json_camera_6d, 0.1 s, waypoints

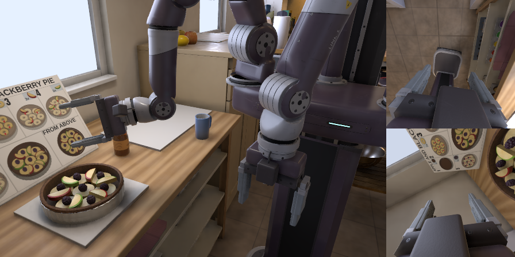R -294 -8 666, -97 23 -11, 21 96 21, 85. L 147 150 535, 0 91 42, -81 -25 53, 94. Base. Camera 502, 0 -91 -42
{"right": {"position": [-0.294, -0.008, 0.666], "rotation": [-0.149, -0.179, 0.973, 0.205, 0.956, 0.207], "gripper": 0.085}, "left": {"position": [0.147, 0.150, 0.535], "rotation": [-0.582, 0.338, -0.739, -0.813, -0.246, 0.528], "gripper": 0.094}, "base": [0.000, 0.000, 0.000]}

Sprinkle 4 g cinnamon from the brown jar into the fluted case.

{"right": {"position": [-0.302, -0.014, 0.706], "rotation": [0.062, 0.041, 0.997, 0.153, 0.987, -0.050], "gripper": 0.085}, "left": {"position": [0.147, 0.150, 0.536], "rotation": [-0.582, 0.337, -0.740, -0.813, -0.247, 0.527], "gripper": 0.094}, "base": [0.001, 0.001, 0.000]}
